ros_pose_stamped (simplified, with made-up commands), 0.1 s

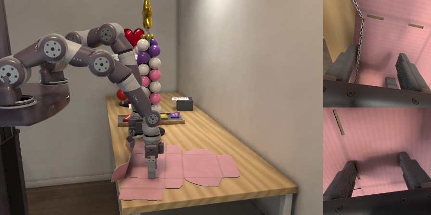R 513 -75 15, 0 0 -100, 1 100 0, 76. L 456 68 71, 1 -1 -100, 100 1 1, 70. Base. Camera 584 -1220 572, -3 97 -25, 100 2 -1
right_pose: {position: {x: 0.5131, y: -0.0750, z: 0.0149}, orientation: {x: 0.004, y: 1.000, z: -0.001, w: 0.002}}
right_gripper: {position: 0.0757}
left_pose: {position: {x: 0.4561, y: 0.0676, z: 0.0707}, orientation: {x: 0.705, y: 0.709, z: 0.001, w: 0.005}}
left_gripper: {position: 0.0701}
base: {forward: 0.0000, left: 0.0000, turn_left: 0.000}

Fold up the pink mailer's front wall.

right_pose: {position: {x: 0.5103, y: -0.0757, z: 0.0042}, orientation: {x: 0.000, y: 1.000, z: 0.000, w: 0.001}}
right_gripper: {position: 0.0760}
left_pose: {position: {x: 0.4320, y: 0.0835, z: 0.0690}, orientation: {x: 0.705, y: 0.709, z: -0.004, w: -0.003}}
left_gripper: {position: 0.0501}
base: {forward: -0.0001, left: 0.0002, turn_left: 0.000}
